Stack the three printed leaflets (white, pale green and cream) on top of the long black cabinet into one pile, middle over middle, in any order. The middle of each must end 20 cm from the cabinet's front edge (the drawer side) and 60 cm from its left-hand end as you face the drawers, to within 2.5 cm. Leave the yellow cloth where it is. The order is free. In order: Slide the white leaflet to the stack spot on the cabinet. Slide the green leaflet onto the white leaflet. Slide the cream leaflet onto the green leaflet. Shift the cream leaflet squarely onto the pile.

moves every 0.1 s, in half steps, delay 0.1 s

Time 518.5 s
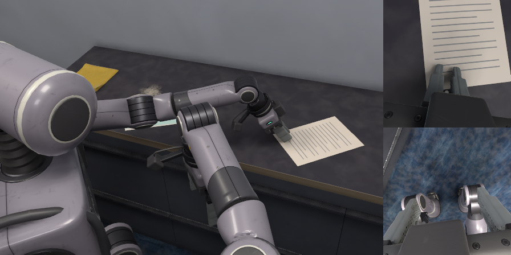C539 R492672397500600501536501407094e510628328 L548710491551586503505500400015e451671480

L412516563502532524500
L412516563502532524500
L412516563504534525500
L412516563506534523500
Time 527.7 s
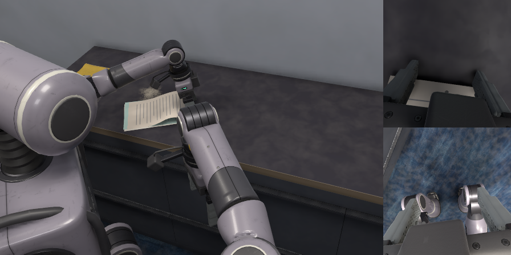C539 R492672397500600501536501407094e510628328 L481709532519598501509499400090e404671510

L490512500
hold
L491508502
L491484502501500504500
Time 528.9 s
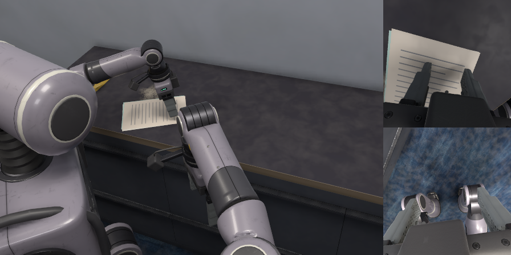C539 R492672397500600500536501407094e510628328 L465706527516599503518500402045e388666512

hold
L500500500500500500500
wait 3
L498504504
L499510511
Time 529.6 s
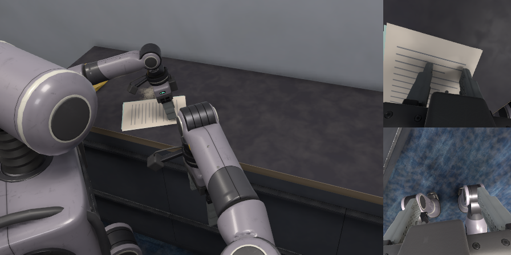C539 R492672397500600500536501407094e510628328 L464707527516599503518500402045e386665512

L497512512
L499514506
L500514503501500502500
hold
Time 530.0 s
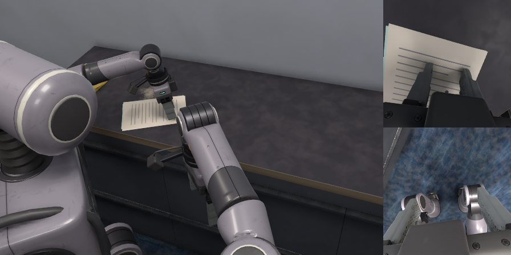C539 R492672397500600501536501407094e510628328 L464709528516599503518500402045e386665512

L500514500
hold
hold
L520514499500506500500
L540514499500512500500
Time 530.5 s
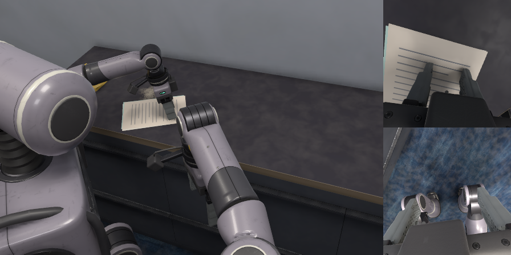C539 R492672397500600501536501407094e510628328 L464709528516599503518500402045e386666512

L560516495501516502500
L575516494503520500500
L579516493502522499500
L580516495502522499500
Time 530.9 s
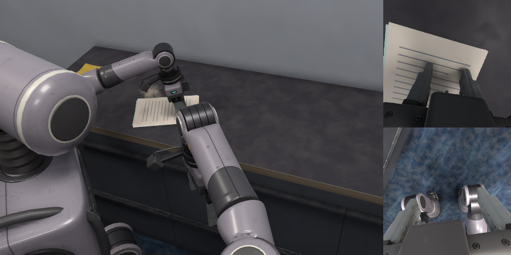C539 R492672397500600501536501407094e510628328 L475709528515599501507500400045e399671510

L575516494503522500500
L566516496503518500500
L550516499503514500500
L537516499503510500500
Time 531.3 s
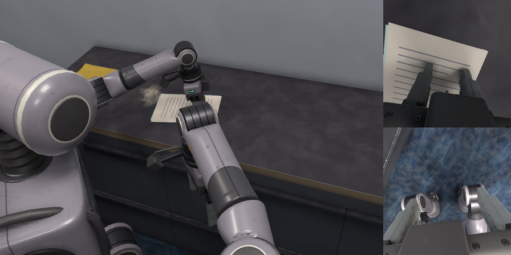C539 R492672397500600501536501407094e510628328 L490710527515599498492499400045e415671507

L522516498
L509516498503502498500
hold
hold
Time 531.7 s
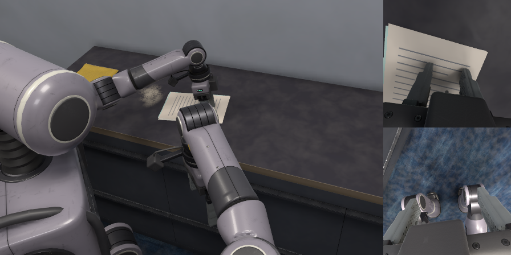C539 R492672397500600501536501407094e510628328 L494710527515599497487499401045e420670505

L503484500
L500454500500500500540
L493438495502500499540
L483446488502498499540
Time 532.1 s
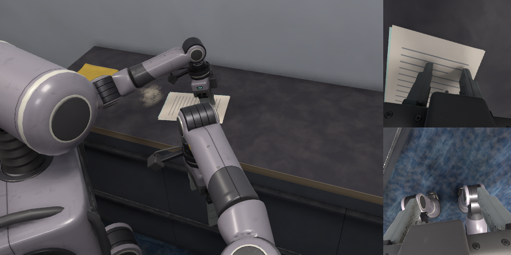C539 R492672397500600500536501407094e510628328 L495705527515599497486499401045e421669505

L474446477500498500540
L464440470500500500540e469478519
L457440465500500500513e459466525
L453444463e456462525
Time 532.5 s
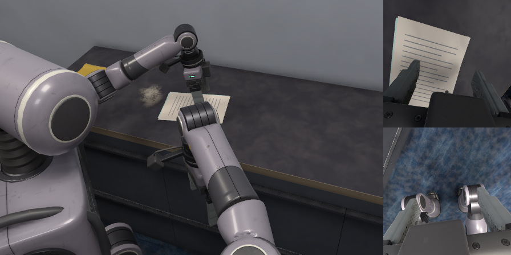C539 R492672397500600500536501407094e510628328 L489692522516599498487501401085e416665509

L456450464e458462521
L459456468e461456518
L467464475e472464512
L478474482e487482506
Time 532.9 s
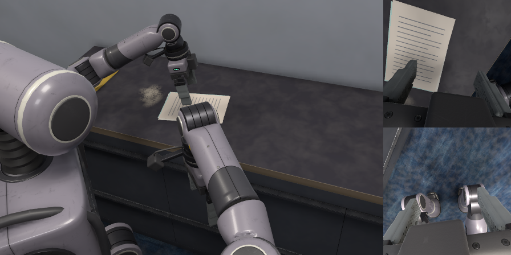C539 R492672397500600500536501407094e510628328 L480681515516599499487501401094e407657513

L490488490e494492502
L498496497498500501500
hold
hold
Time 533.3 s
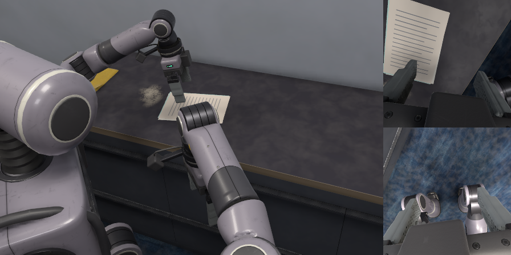C539 R492672397500600500536501407094e510628328 L477677512516599499487501401094e405654514

hold
hold
hold
hold
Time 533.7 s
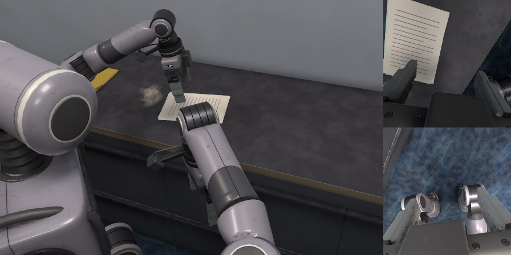C539 R492672397500600500536501407094e510628328 L477677512515599498487500401094e405654514

hold
hold
hold
hold
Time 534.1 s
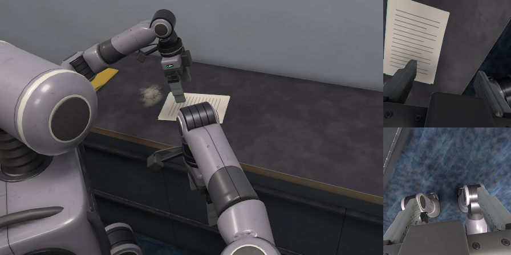C539 R492672397500600500536501407094e510628328 L477677512515599498487500401094e405654514

done
